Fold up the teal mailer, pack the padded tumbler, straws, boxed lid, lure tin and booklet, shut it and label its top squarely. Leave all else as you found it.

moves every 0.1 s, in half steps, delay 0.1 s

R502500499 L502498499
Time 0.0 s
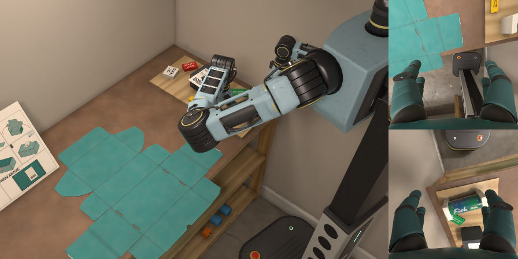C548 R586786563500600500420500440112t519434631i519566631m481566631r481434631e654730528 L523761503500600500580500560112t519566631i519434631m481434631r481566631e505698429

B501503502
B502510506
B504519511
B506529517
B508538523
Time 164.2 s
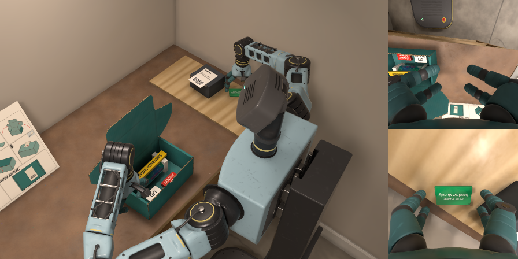C548 R554815599500600499400500498098t519443631i519557631m481557632r481443631e594740537 L453764416500600500444500417041t519529613i519471613m481472613r481528612e449731343

R501536497
hold
R501506497
Rt500506500i500495500m500496500r500505500
Rt500512500i500489500m500489500r500511500
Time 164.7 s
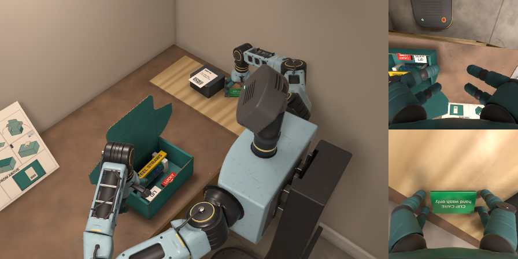C548 R554822599500600500400500498098t519443631i519557631m481557632r481443631e592743537 L453764416500600500444500417041t519529613i519471613m481472613r481528612e449731343

Rt500512500i500489500
Rt500505500i500489500m500489500r500511500
Ri500501500m500490500r500504500
Ri500501500m500499500r500499500
Rt500508500i500489501m500491501r500510500
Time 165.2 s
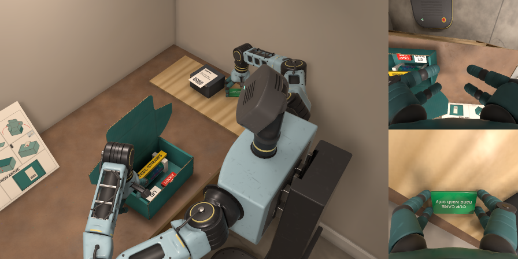C548 R553822599500600500400500498082t519452631i519550631m481550631r481452631e592743537 L453764416500600500444500417041t519529613i519471613m481472613r481528612e449731343

Rt500515500i500476500m500480501r500522500
Rt500521499i500467498m500470499r500531498
R499502498
R495502497m500470498r500529497
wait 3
R497480497
R497454497
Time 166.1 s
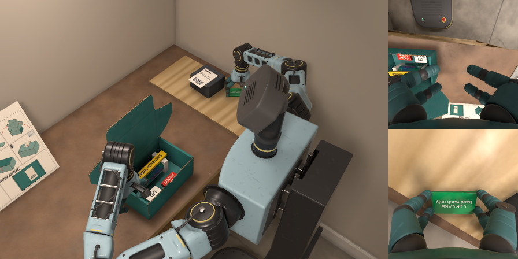C548 R553821599500600500400500498079t519454631i519549631m481549631r481453631e592743537 L453764416500600500444500417041t519529613i519471613m481472613r481528612e449731343

R497416499
R501386497
R501368497
R500362494
R493366483500496500500
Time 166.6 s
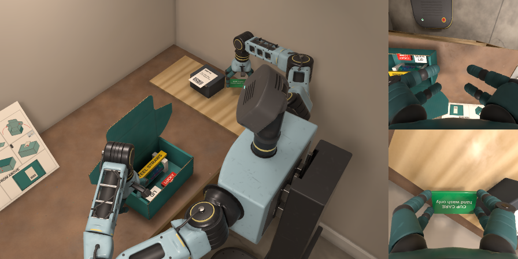C548 R553804599500600500400500498079t519454631i519549631m481549631r481454631e596737537 L453764416500600500444500417041t519529613i519471613m481472613r481528612e449731343

R480378464500492500500
R462410432500486500500
R444446402498482501500
R431474381498478501500
R426490372498476501500
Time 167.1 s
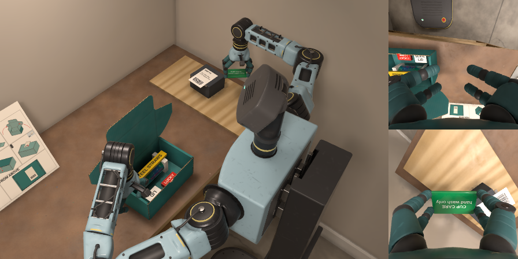C548 R547786590500600501400500491079t519454631i519549631m481549631r481454631e602730536 L453764416500600500444500417041t519529613i519471613m481472613r481528612e449731343

R423496369498474501500
R422500367498474501500
R422500365496474501500e484504509
R422500365496474499500
R422498367498472501500
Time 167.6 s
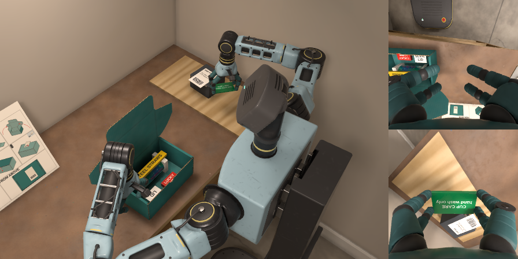C548 R532785565500600501403500475079t519454631i519549631m481549631r481454631e603729536 L453764416500600500444500417041t519529613i519471613m481472613r481528612e449731343

R422498367498472501500
R422498367498472501500
R422500367498474501500
R420500368498474501500
R421500370498474501500
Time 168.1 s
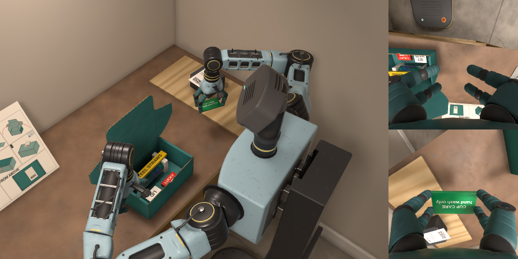C548 R517785540500600501409501458079t519454631i519549631m481549631r481454631e594734538 L453764416500600500444500417041t519529613i519471613m481472613r481528612e449731343

R423498369498474501500
R423498369498474501500
R423498369498474501500
R423498369499474503500e378530484
R423500369500474500500
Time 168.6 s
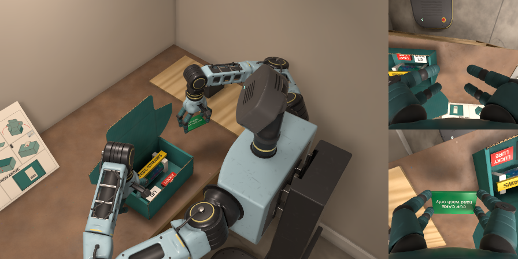C548 R501785515501600500418501443079t519454631i519549631m481549631r481454631e575742539 L453764416500600500444500417041t519529613i519471613m481472613r481528612e449731343

R423498371501474502500
R423498369498474501500e373500463
R423498371499474503500e377492455
R425498371499474503500e377490445
R426502372499474503500e385498434
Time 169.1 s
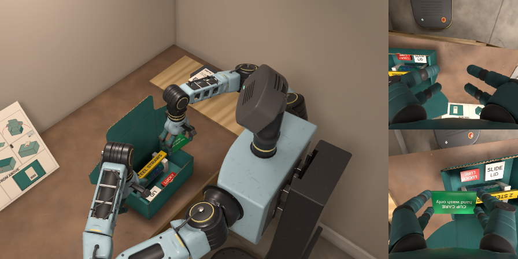C548 R486785490501600500429501430079t519454631i519549631m481549631r481454631e550745533 L453764416500600500444500417041t519529613i519471613m481472613r481528612e449731343

R431514381499476503500e397506428
R439524395499480503500e415508431
R458524427499486503500
hold
R493506485499496503500
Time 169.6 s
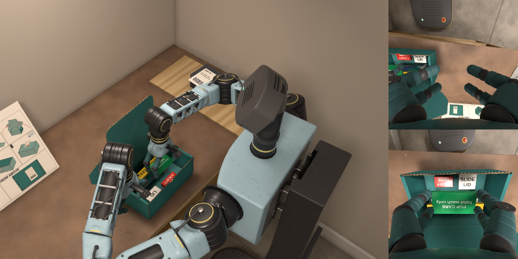C548 R474788469501600501440501420079t519454631i519549631m481549631r481454631e531745520 L453764415500600500444500417041t519529613i519471613m481472613r481528612e449731343

hold
hold
hold
hold
hold
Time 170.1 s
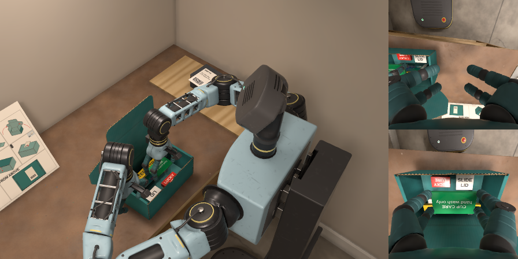C548 R473789468500600500440500420079t519454631i519549631m481549631r481454631e529745519 L453764416500600500444500417041t519529613i519471613m481472613r481528612e449731343

R503500503
hold
hold
R505500503
hold
hold
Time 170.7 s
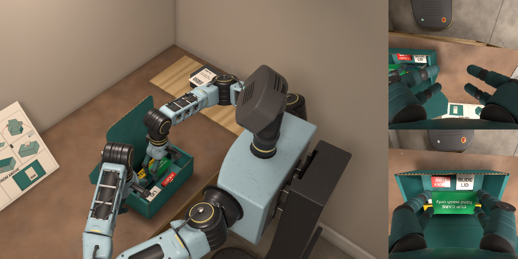C548 R473789469500600500440500420079t519454631i519549631m481549631r481454631e530746519 L453764416500600500444500417041t519529613i519471613m481472613r481528612e449731343

hold
hold
R503530503
R504562505
R504594505
R503608503
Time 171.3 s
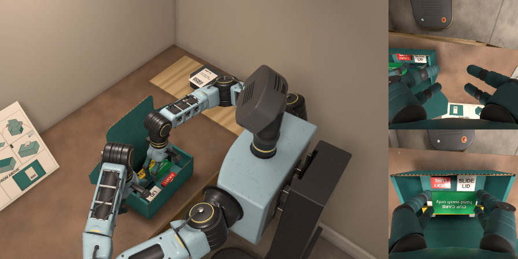C548 R473794469500600500440500420079t519454631i519549631m481549631r481454631e530747519 L453764416500600500444500417041t519529613i519471613m481472613r481528612e449731343

R504614501
R504610501
R504592501
R504568501
R503540501
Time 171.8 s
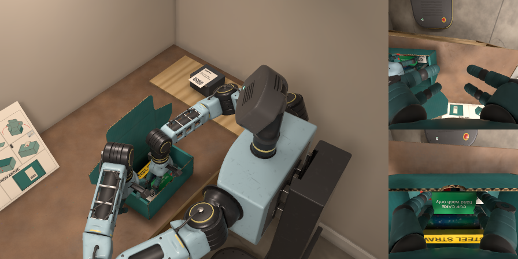C548 R473815470501600500440500420079t519454631i519549631m481549631r481454631e533755517 L453764416500600500444500417041t519529613i519471613m481472613r481528612e449731343

Rt500515499i500477499m500478499r500522499
Rt500505500i500492500m500493500r500507500
R502502499t500499500i500501500m500501500r500499500
Rt500497500i500503500m500503500r500497500
Rt500495500i500504500m500504500r500495500
Rt500491500i500507500m500507500r500492500
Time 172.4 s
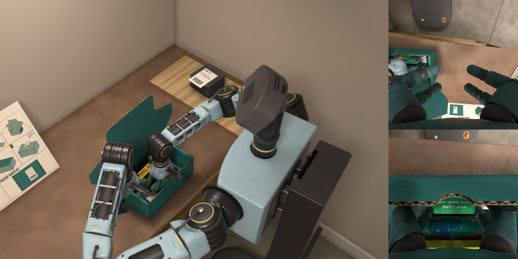C548 R473819470500600500440500420083t519453631i519552631m481551631r481452631e534757517 L453764416500600500444500417041t519529613i519471613m481472613r481528612e449731343

Rt500493500i500505500m500505500r500494500
Rt500496500i500501500m500501500
Ri500498500m500499500
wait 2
R503478501
R503454501
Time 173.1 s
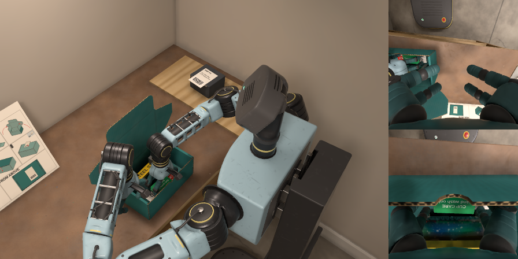C548 R473819470500600500440500420094t519445631i519555631m481555631r481445631e534757517 L453764416500600500444500417041t519529613i519471613m481472613r481528612e449731343

R503424501
R504404501e488458514
R502390499
R502382499
R502380499
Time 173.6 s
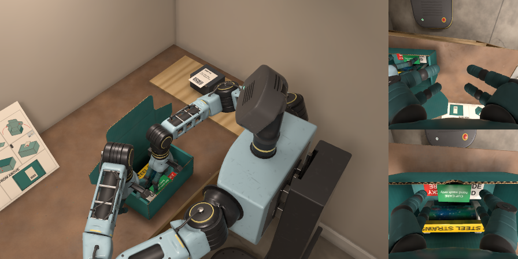C548 R473805470499600500440500420094t519445631i519555631m481555631r481445631e533752519 L453764416500600500444500417041t519529613i519471613m481472613r481528612e449731343

R504384501
R504414501
hold
hold
hold
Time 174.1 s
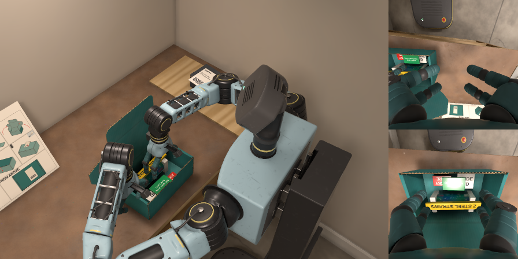C548 R474786470499600500440500420094t519445631i519555631m481555631r481445631e530744520 L453764416500600500444500417041t519529613i519471613m481472613r481528612e449731343

hold
R502498499
hold
Rt500499500i500502500m500502500r500498500
Rt500495500i500505500m500505500r500495500
Rt500491500i500509500m500509500r500491500
Rt500491500i500509500m500509500r500491500
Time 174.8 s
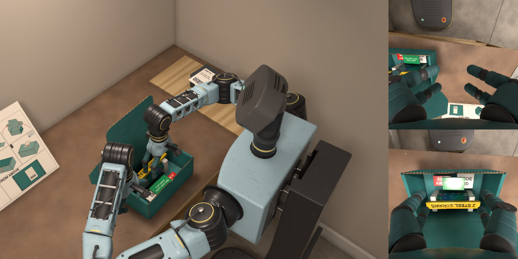C548 R473785470500600500440500420100t519442631i519558631m481558631r481442631e530744520 L453764416500600500444500417041t519529613i519471613m481472613r481528612e449731343

hold
hold
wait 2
R517490520500488500500t500502500i500499500m500498500r500502500e514486519 L492498507500512500500
R531480538501474502500t500505501i500493502m500493502r500507502e531468538 L481496514503526501500
R543472556501464502500t500505500i500495500m500495500r500504500e545462551 L473494521503536501500
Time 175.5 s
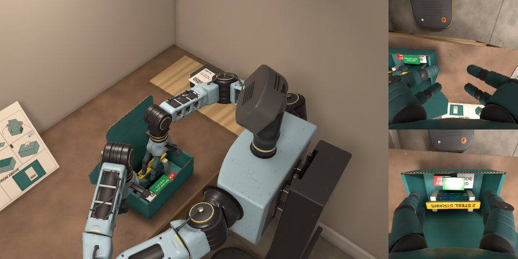C548 R474785470500600500441500419112t519435631i519566631m481566631r481434631e530744520 L453764416500600500443500418041t519529613i519471613m481472613r481528612e449731343

R547468563499460503500t500505500i500496500m500496500r500504500e554466552 L472494524503540501500
R548466565499458503500t500504500i500497499m500497499r500502499 L470494524503542501500
R548466565499458503500t500505500i500496499m500497499r500503499 L468494525503542501500
R548466565501458502500t500504500i500496500m500496500r500503500 L468494525503542501500
R549466562500458500500t500504500i500495500m500495500r500504500 L470494524503542501500r500499500
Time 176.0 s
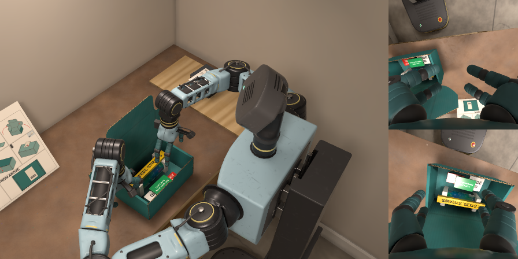C548 R482780481498600499464499407100t519442631i519559631m481559631r481441631e540738530 L446763420500600501424501435041t519529613i519471613m481472613r481528612e447732346

R550466564500458500500t500504500i500495500m500495500r500504500 L471496526503542501500t500497499i500504499m500504499r500496499
R549468562500458500500t500504500i500495500m500495500r500504500 L471496526503542501500t500498499i500502499m500501499r500499500
R548468565501458502500t500504500i500495500m500495500r500504500 L473496527503542501500t500497499i500504499m500504499r500496499
R547468563501458502500t500504500i500495500m500495500r500509500 L474496529505542503500t500501500i500499500m500499500r500501500e491496524
R547466563501458502500t500504500i500495500m500495500r500504500 L474496531505542503500t500499499i500502499m500503499r500498499e491492524
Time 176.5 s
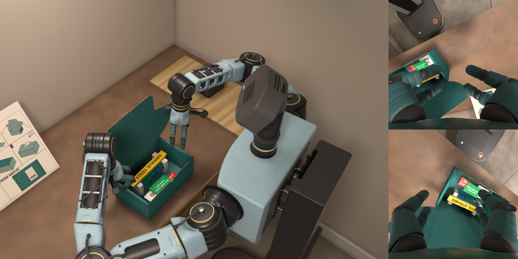C548 R491773495496600498494498400086t519449631i519551631m481551631r481447631e556734538 L440763426501600503408502462036t519526612i519474612m481474612r481525611e445733353

R549468562501460502500t500504500i500495500m500495500r500508499 L474496531505542503500t500501499i500499499m500499499r500502500
R547468561501460502500t500504500i500495500m500495500r500504500 L474496531503542501500
R543470562501460502500t500504499i500495498m500495499r500504500 L474496531503540501500t500501500m500498500
R533470559500458500500t500504496i500495495m500495496r500505495 L474496531503540501500i500499500
R522472556500458500500t500505493i500494491m500495492r500505494 L476498531503540501500t500499500i500501500m500501500
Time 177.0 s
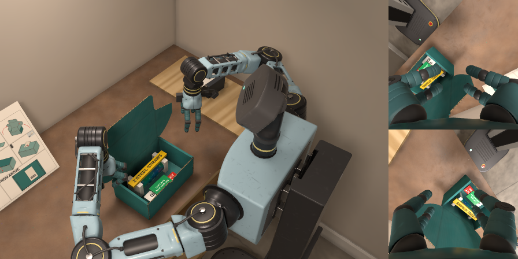C548 R499767506495600497519498402074t519455631i519545631m481545631r481454631e568732541 L435762431502600504401502487037t519527611i519474611m481474611r481526611e443732357

R508476552501458502500t500505491i500495491m500495491r500505491 L476498531503542501500t500497499i500504499m500504499r500497499
R494480548501458502500t500505491i500495491m500495491r500505491 L476498531504542501500t500499500i500501500m500501500r500501500
R476484543501458502500t500506493i500494493m500494493r500505492 L476498531505542503500t500499499i500502499m500503499r500497499e493488532
R462486539501460502500t500507493i500493493m500494493r500506493 L477498533505542503500t500501499i500499499m500499499r500501499e494480527
R446490534501460502500t500507494i500493494m500494494r500507494 L475496533503542503500
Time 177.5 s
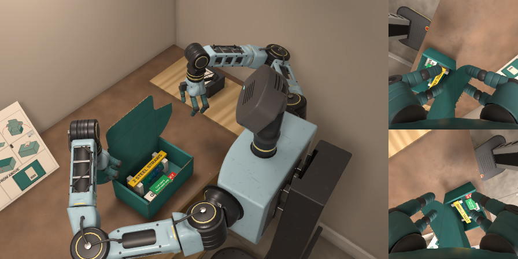C548 R500763516495600496545498411057t519463619i519536619m481537620r481463621e572730541 L430762438503600506401502514034t519525611i519475611m481475611r481526611e442732363

R436492531501460504500t500506495i500494495m500494494r500507494 L475496533503542501500t500501500m500498500r500501500
R427496529501458504500t500505496i500495496m500494495r500506495 L477498533504542501500i500499500
R425496528499458504500t500504497i500496497r500504496e436490489 L477500533504542501500t500499500i500501500m500501500r500499500
R426500524501460504500t500503497i500497497m500497497r500503497e437490486 L481504533504540501500t500497499i500503499m500504499r500496499
R430504518501464504500t500503497i500497497m500497497r500503497 L484510535503536501500m500503499r500497499
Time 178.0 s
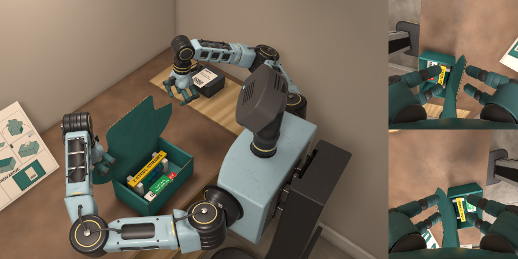C548 R488761523496600494568498427039t519473612i519528612m481528612r481472613e562730540 L425762444505600506409502542035t519526610i519475610m481474610r481526610e441729370

R440520504501474504500t500503498m500497498 L494522535503530501500t500497499i500505498m500504498r500495498
R453534492501482504500t500503499i500497498m500497498r500503498 L502532533503522501500t500499500i500501500m500501500r500499500
R471532488t500501499i500499499m500499499r500501499 L505528523
R486522490t500503499i500495498m500495498r500505498 Lr500501500
Rt500501499i500498499m500498499r500502499
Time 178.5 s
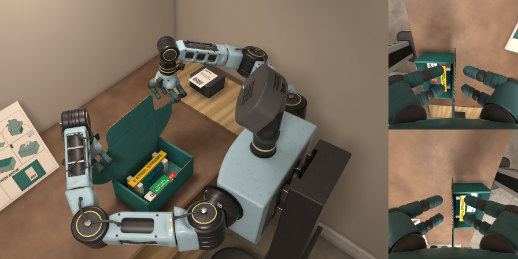C548 R477765524496600493580499440031t519477609i519524609m481524609r481475609e553730537 L423766451506600507419501559028t519522609i519478609m481478609r481522609e441730376

Rt500503499i500496498m500496498r500504498
R501500497t500499501i500501501m500500501r500500501
Rt500499501m500501501
Rr500499501
hold
R501498497
hold
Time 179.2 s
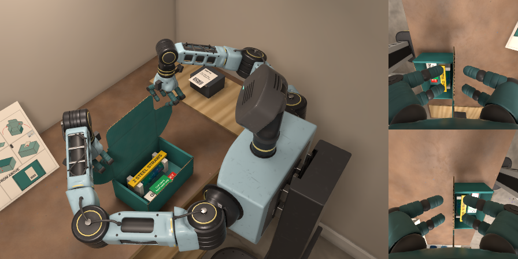C548 R476766523495600493580500441029t519478609i519523609m481522609r481478609e552731537 L423767452506600507419500559029t519523609i519478609m481478610r481523609e441731376

L501498497
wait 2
R503514495t500501499i500498499m500498499r500502499 L504514501t500499499i500502499m500502499r500498499
R503530491500502500500t500503499i500495498m500495498r500505498 L509532501501502502500t500497498i500505497m500505497r500495497
R505546488t500505500i500495500m500495500r500505500 L511546503t500499499i500502499m500502499r500498499
R504552486t500502500i500496499m500496499r500504499 L511550503t500496498i500506497m500506497r500494497
R505552488t500503501i500497501m500497501r500503501 L511552503500502500500t500496501i500503501m500503501r500497501
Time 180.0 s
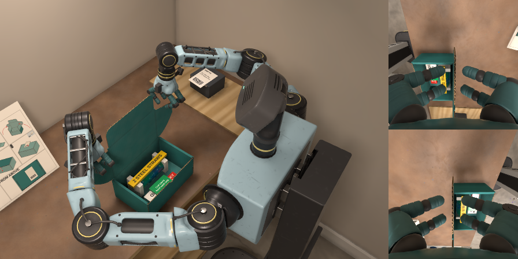C548 R476770522495600493580500440023t519480608i519519608m481519608r481481608e553732537 L424770452505600507420500560024t519521608i519481608m481481608r481520607e441732376

R505550488t500502499i500497499m500497499r500503499 L511550503i500503502m500504502r500497502
R505536490t500506497i500492496m500492496r500508496 L509536503t500497502i500502502m500502502r500498502
Rt500501500i500499500m500499500r500501500 Lt500498499i500504498m500505498r500496499
Rt500503499i500495498m500495498r500505498 Lt500499500i500501500m500501500r500500501
Rt500502499r500504498 L502502499t500497499i500504498m500504498r500496498
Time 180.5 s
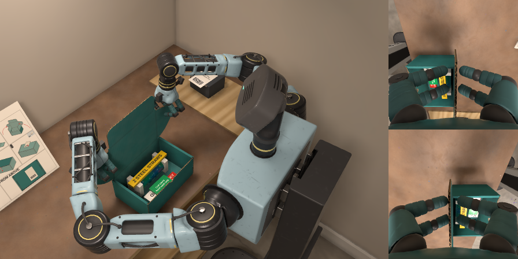C548 R476779521495600493580500440011t519485607i519513606m481513606r481487606e554736537 L425779453505600507420500560015t519516609i519485609m481485609r481516608e442736375

Rt500506496i500492495m500492495r500509495 L501500497t500497501i500502501m500501501r500498501
Rt500505497i500493496m500493496r500507496 Lt500498499i500503499m500503499r500496498
Rt500504499i500495498m500494498r500506498 Lt500501500i500499501m500499501r500501501
Rt500502500i500498501m500498501r500503500 Lt500498499i500502499m500503499r500497499
Rt500502500i500498500m500498500r500504499 Lt500497501i500502501m500501501r500498501
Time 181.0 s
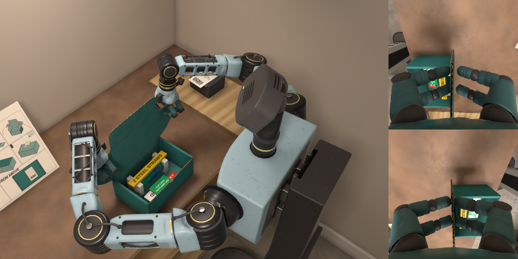C548 R476779520495600493580500440000t519490605i519507604m481507604r481492605e554736537 L425779453505600507420500560010t519514608i519488608m481488608r481513608e442736375

Ri500498500 Lt500498500i500503499m500503499r500497499
Rt500501500r500503498 Lt500498501i500501501m500501501r500499501
Ri500497499m500497499r500504498 Lt500498499i500503499m500504499r500497499
Rt500504497i500493495m500492495r500508494 Lt500495497i500507496m500508496r500493496
Rt500505496i500492493m500491493r500510493 Lt500493494i500512491m500512491r500488491
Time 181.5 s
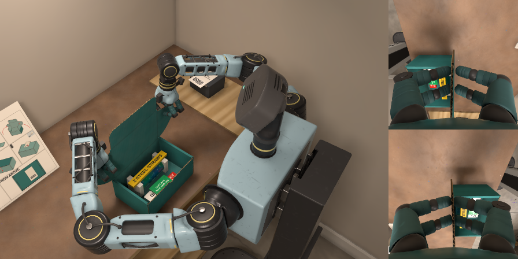C548 R476779520495600493580500440000t519491606i519507605m481507605r481492606e554736537 L425779453505600507420500560004t519510609i519490608m481490608r481510608e442736375

Lt500493494i500511491m500512490r500488491
Ri500493494m500492494 Li500509493r500490492
hold
R503498497500504500500r500509493 L503496497500498500500t500495496
R508500493500516500500 L509496495500484500500
R513500489500532500500 L514498491500468500500
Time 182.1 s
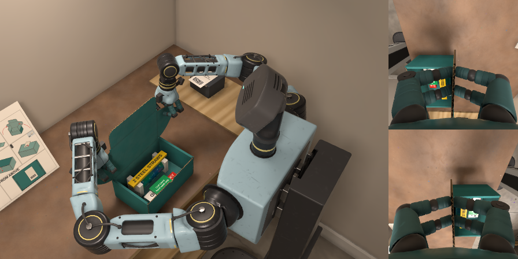C548 R476779520495600493579500439000t519492605i519506604m481506605r481493605e554736537 L425779453505600507420500560000t519508606i519494606m481493607r481507606e442736375

R516500484502544499500t500504498 L519498488500456500500
R517498482502550499500 L523498486500450500500e500498481
R516498478500552500500 L524498488500448500500
R516498478500554500500t500505497 L524496490500446500500
R516498476500554500500 L525496494500446500500
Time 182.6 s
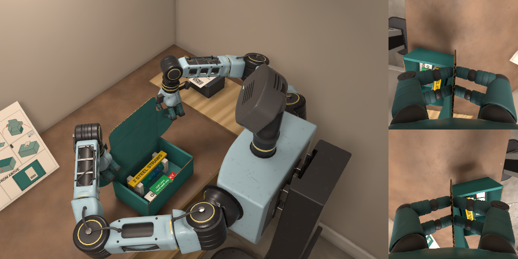C548 R479779518493600495558500419000t519491606i519505604m481506605r481493605e557737538 L428779451503600509406500534000t519508606i519495606m481493607r481507606e442736371

R514498477500554500500 L527496493500446500500
R511498475500552500500 L528498495500446500500
R510498474500552500500 L529498497499446498500
R509498474499552498500 L527498500499446498500
R507498475499554498500e489496497 L528498502499448498500
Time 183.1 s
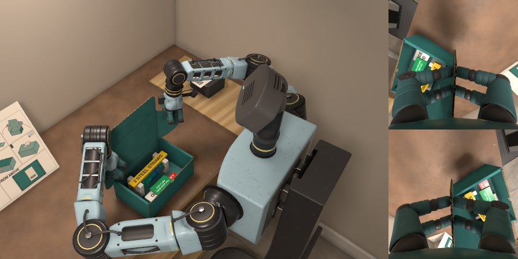C548 R481779514491600498530500404000t519492606i519505604m481506605r481493605e558738538 L433779450500600509400500503000t519508606i519495606m481493607r481507606e442737370

R504500473500554500500 L527498504500448500500
R502500474500554500500 L527498504498448501500
R502498472500552500500 L527498506498446501500
R500498473500552500500 L526498509500446500500
R498498473500552500500 L525498511500446500500i500507495
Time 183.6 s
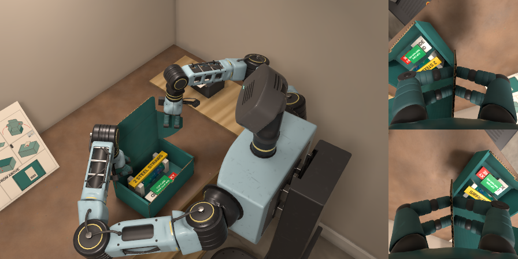C548 R481779509491600501494500400000t519492606i519505604m481506605r481493605e556738537 L437779451497600508405500468000t519508606i519495606m481493607r481507606e442738371

R496498474500554500500 L523496512500446500500
R494500475500554500500 L523496514500448500500
R492500475500552500500 L523496514500448500500
R490500476500552500500 L521498514500448500500e500498525
R493500477501550502500 L521498514503450501500
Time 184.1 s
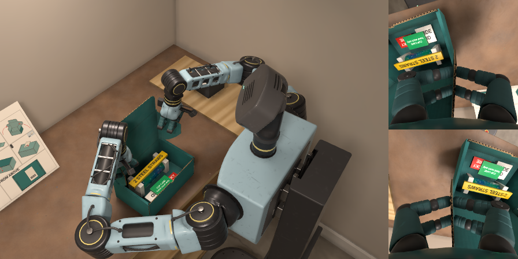C548 R480779504492600504456500410000t519492606i519505604m481506605r481493605e551739535 L442779453494600507425500434000t519508606i519495606m481493607r481507606e442739375

R502508474509540514500 L525506505510460512500
R514516472517528526500 L532514494520472523500
R526524471526516536500 L534522483527484533500
R531530473529506539500 L537528478531492538500
R532534475530502541500 L534532476532498540500
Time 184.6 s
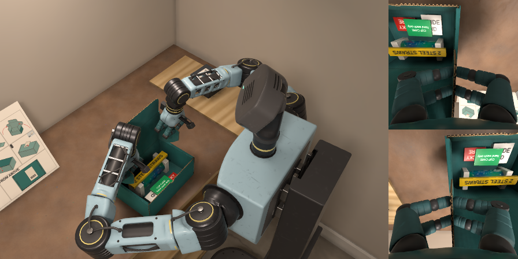C548 R481780500484598513437500422000t519492606i519505604m481506605r481493605e552741535 L446781454483598512442500419000t519508606i519495606m481493607r481507606e442740373

R531538478530500541500 L533534477532500540500
R529540478530500541500 L529538480532500540500
R526542481532500540500 L527540481532500540500
R524544482532500542500 L524542484532500540500
R520546485532498542500 L522544484532500540500
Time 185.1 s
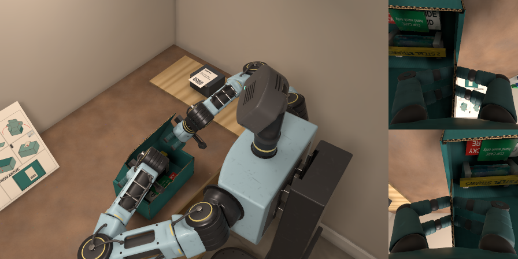C548 R486787496459585532437499423000t519492606i519505604m481506605r481493605e558746536 L451787450457585531443501418000t519508606i519495606m481493607r481507606e445745363

R519546486532498542500e511538488 L519546488532500540500
R517546486529498539500e504536486 L517544488531500538500
R512534490522500529500 L514532491524502528500
R508520493
hold
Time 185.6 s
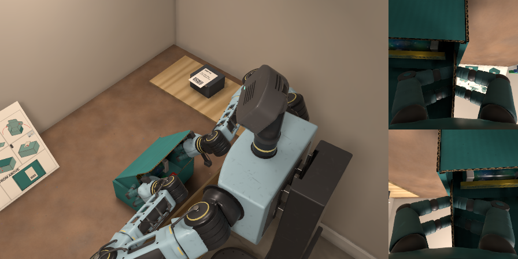C548 R488796494438562548437498422000t519492606i519505604m481506605r481493605e560753534 L454796448438562547442503419000t519508606i519495606m481494607r481507606e450753357

L504500499501500504500
hold
hold
Lt500495497m500510491r500490491
Rt500503498i500495496m500493494r500508493 Lt500496498i500505496m500508493r500492493
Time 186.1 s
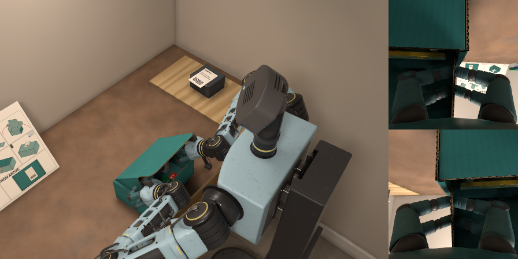C548 R489796494437561549437497422000t519491606i519506605m481507605r481493606e560754533 L454796448436560548441503419000t519509607i519494606m481493607r481507607e450754357

Rt500501500i500498499m500496497r500505496 Lt500499499i500502499m500503498r500497498
Rt500500501i500499500m500498498r500503498 Lt500501500i500499500m500499500r500501500
Rt500501500i500499500m500499500r500501500 Lt500503500i500497500m500497500r500503500
Rt500500499i500501499m500501500r500499500 Li500497500m500497500
Rt500499499 Lt500502499
Rt500500499i500500499 L502498499497500499500t500504500i500495500m500495500r500504500
R502498499t500498499i500502499m500502499r500498499 L503490497490500488500t500505501i500494501m500495501r500506501
R502496499497498497500t500498500i500502500 L506480494480502477500t500507502i500492502m500493501r500508502
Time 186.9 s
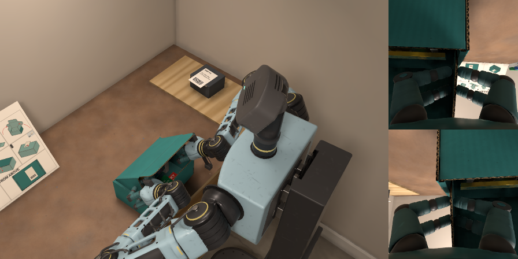C548 R489796494437561549437498422001t519490606i519507605m481508605r481491606e560754533 L454796448437561548441503419008t519513607i519489606m481488607r481512607e450754357

R503488497492498488500 L508470491471502467500t500504502m500494501
R505482496487498479500t500495500i500505501m500505501r500495500 L510464491467504462500t500504501i500493502m500493501r500506501e478456516
R506476494483498474500t500496502i500507503m500506503r500494502 L512458490466504458500r500504501
R509474495480498471500t500496502i500507503m500506503r500493503 L512452490466504458500t500504501i500494501m500495501r500505501
R509472495478498471500t500498502i500505503m500504503r500496503 L513446489465502457500
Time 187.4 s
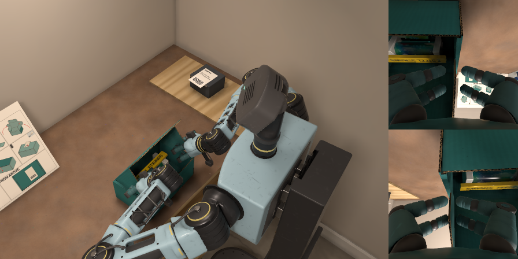C548 R490794493443570544438499421012t519485607i519513606m481513606r481485607e560752534 L456791446453581536440501420023t519520609i519480609m481480609r481520609e447748359

R511472494478498469500t500495501i500506502m500506502r500495502 L512442486467502456500t500505501i500495501m500495501r500505501
R511470494478498469500t500496501i500505502 L504444473468500460500
R510468493480498469500m500504501 L491450459471500463500t500504502i500496502m500496502r500503502
R510464493478498469500 L472464438478500469500r500502502
R510460493478498471500t500496500i500504500m500504500r500496500 L455476424484502476500t500503503i500497503m500497503r500503503
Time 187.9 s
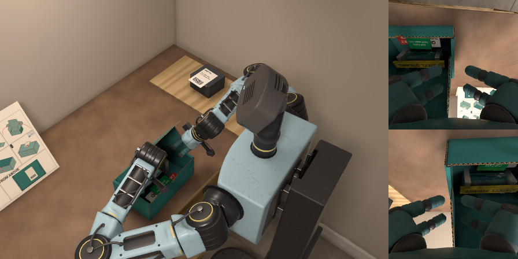C548 R492789492459585532439500421024t519480609i519520609m481520609r481480609e560747536 L457781441477596517440500420035t519526611i519475610m481474610r481525610e444741361

R514458498478498471500i500504500m500504500 L443484426490506480500i500497502r500503502
R520458502479500473500t500496501i500505501m500505501r500496501 L438488438494512481500t500506504i500493505m500494505r500507505
R525462511479500473500m500503501 L437488461498518480500t500505504
R529468520482500476500t500498502i500503502m500503502r500497502 L440488481501524477500t500508506i500491507m500491507r500509507
R538478534485500480500t500498501i500502501r500498501 L440486502503530476500t500506505
